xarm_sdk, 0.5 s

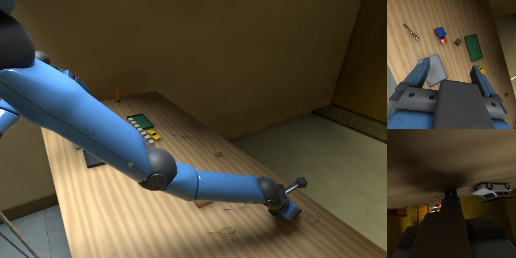R 499 -764 819, 53 -47 -71, 66 75 0, 3. L 631 217 1043, 64 0 -77, 36 -88 30, 94. Base. Camera -188 -654 1455, 82 30 -48, 36 -93 2
right.set_servo_cartesian([499.0, -764.1, 818.6, -180.0, 44.9, 138.6])
right.set_gripper_position(27)
left.set_servo_cartesian([631.3, 217.3, 1042.8, 159.0, -34.6, 34.5])
left.set_gripper_position(850)
base.move(0.0, 0.0, 0.0)

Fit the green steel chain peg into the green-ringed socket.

right.set_servo_cartesian([438.0, -712.9, 822.9, -180.0, 44.9, 139.6])
right.set_gripper_position(0)
left.set_servo_cartesian([631.2, 217.4, 1042.9, 159.0, -34.6, 34.5])
base.move(0.0, -0.1, 0.0)
